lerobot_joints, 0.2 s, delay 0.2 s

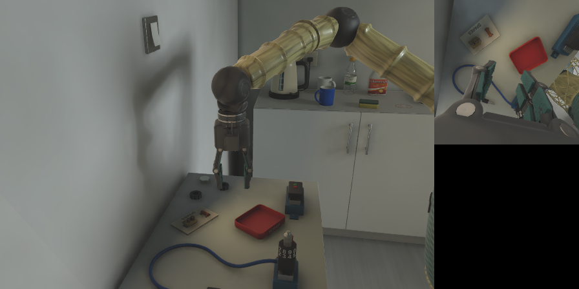R joints 121 6 75 95 -58 -78 -38, 622 224 964, -1 0 -100, -87 -49 1, 53. Torso joints 471. Camera 221 913 1391, 50 -77 -39, -85 -53 -3
{"j1.pos": 121.2, "j2.pos": 5.7, "j3.pos": 74.7, "j4.pos": 94.5, "j5.pos": -58.4, "j6.pos": -77.5, "j7.pos": -38.4, "grip.pos": 48, "t1.pos": 471.2}

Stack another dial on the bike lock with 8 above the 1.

{"j1.pos": 117.8, "j2.pos": 8.3, "j3.pos": 70.7, "j4.pos": 86.6, "j5.pos": -60.7, "j6.pos": -78.4, "j7.pos": -42.7, "grip.pos": 48, "t1.pos": 470.4}
